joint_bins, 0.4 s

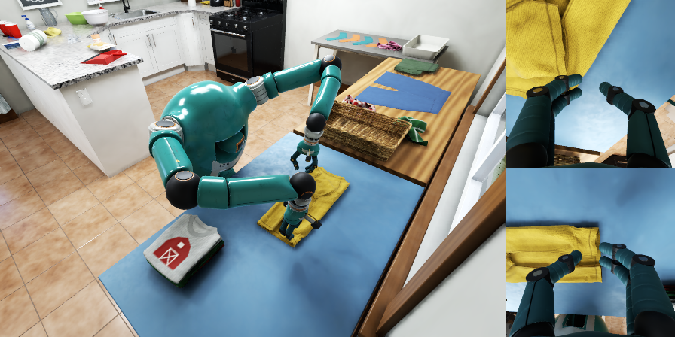R joints 116 53 -86 85 -74 81 -35, 550 -108 864, -9 7 -99, 0 -100 -7, 25, tips 0 -22 145, 12 20 147, -12 20 147. L joints 127 75 -104 126 -75 69 -80, 392 182 850, -11 -4 -99, -86 -49 11, 25, tips 0 22 145, 12 -20 146, -12 -21 147. Torso joints 387. Base. Camera 799 -546 1574, -52 54 -66, 74 68 -3

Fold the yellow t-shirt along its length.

127 128 127 128 127 127 128 52 128 128 128 128 128 128 128 128 128 142 121 123 137 118 122 232 53 128 128 128 128 128 128 128 128 128 128 128 128 128
